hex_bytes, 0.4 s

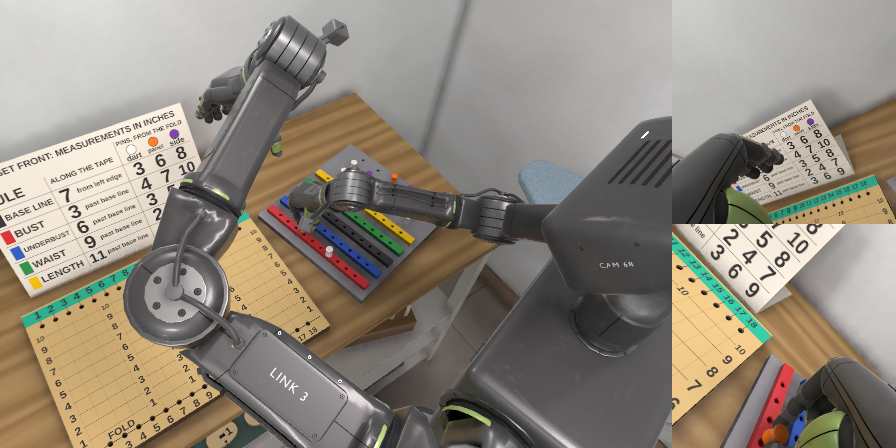R -6 925 670, 0 100 1, -73 0 68, 2, tips 15 33 124, 16 57 125, 7 45 64, -10 42 57, -22 41 52. L -93 558 581, 0 100 0, 74 0 -67, 96, tips 15 12 123, 21 -106 124, 4 -106 125, -13 -107 122, -28 -104 102. Base. Camera 988, 6 81 59, 100 -7 0

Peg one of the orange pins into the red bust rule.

7E780B83A800800800FFB800800800800800800800800800800800800800800800800800800800800800000800800800800800800800800800800800800800800800800800800
